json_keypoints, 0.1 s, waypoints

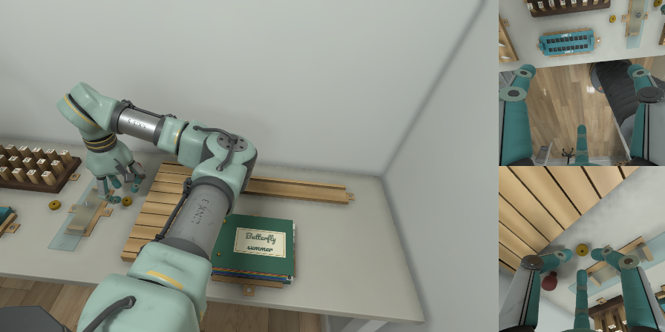R 518 -192 52, 0 0 -100, 5 100 0, 35, tips 0 -25 147, 22 12 146, -22 13 146. L 484 166 328, 0 0 -100, 0 -100 0, 142, tips 0 82 147, 71 -41 147, -71 -41 147. Base. Camera 13 -316 595, 65 -26 -71, -32 -94 5
{"right": {"points": [517.9, -191.2, 171.8, 516.7, -218.8, 51.9, 519.2, -164.3, 51.7], "thumb": [0.0, -25.1, 146.7], "index": [22.0, 12.2, 146.4], "middle": [-22.2, 12.8, 146.3]}, "left": {"points": [483.8, 165.8, 447.7, 483.7, 84.8, 327.7, 483.5, 246.9, 327.7], "thumb": [0.0, 82.0, 146.6], "index": [71.1, -41.0, 146.5], "middle": [-71.1, -41.0, 146.5]}, "base": [0.0, 0.0, 0.000]}

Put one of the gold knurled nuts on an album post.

{"right": {"points": [517.7, -191.8, 163.4, 516.5, -219.7, 43.5, 519.0, -164.8, 43.3], "thumb": [0.0, -24.7, 146.3], "index": [22.3, 12.3, 146.5], "middle": [-22.3, 13.2, 146.5]}, "left": {"points": [483.9, 165.7, 447.7, 483.9, 84.7, 327.6, 483.7, 246.8, 327.7]}, "base": [0.2, 0.0, 0.000]}
